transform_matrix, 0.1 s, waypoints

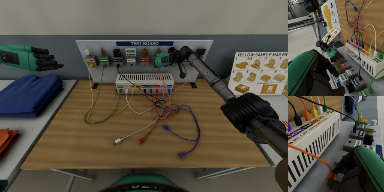R 725 -95 208, 78 5 -62, -12 99 -8, 2, tips 17 35 123, 16 59 125, 6 45 63, -10 43 56, -22 42 51. L 489 359 350, 83 -27 -49, 34 94 6, 12, tips 16 -28 124, 15 -65 126, 6 -43 74, -10 -40 66, -21 -39 59. Base. Head 0 43. Camera 106 1 566, 69 0 -73, 0 -100 0
right matrix: -0.608 -0.121 0.785 0.725 -0.134 0.990 0.049 -0.095 -0.783 -0.075 -0.618 0.208; gripper: 0.002; thumb: 0.017 0.035 0.123; index: 0.016 0.059 0.125; middle: 0.006 0.045 0.063; ring: -0.010 0.043 0.056; little: -0.022 0.042 0.051
left matrix: -0.445 0.340 0.828 0.489 0.221 0.938 -0.266 0.359 -0.868 0.064 -0.493 0.350; gripper: 0.012; thumb: 0.016 -0.028 0.124; index: 0.015 -0.065 0.126; middle: 0.006 -0.043 0.074; ring: -0.010 -0.040 0.066; little: -0.021 -0.039 0.059
base: 0.000 0.000 0.000
head: 0.000 0.752

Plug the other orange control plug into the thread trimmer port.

right matrix: -0.605 -0.114 0.788 0.732 -0.131 0.990 0.043 -0.099 -0.785 -0.078 -0.615 0.208; gripper: 0.000; thumb: 0.020 0.066 0.108; index: 0.023 0.026 0.108; ring: -0.010 0.042 0.056
left matrix: -0.447 0.340 0.827 0.491 0.221 0.938 -0.266 0.358 -0.867 0.064 -0.495 0.350; thumb: 0.016 -0.027 0.124; index: 0.016 -0.065 0.126; ring: -0.010 -0.041 0.066; little: -0.022 -0.039 0.060
base: 0.000 -0.001 0.000
head: -0.002 0.746
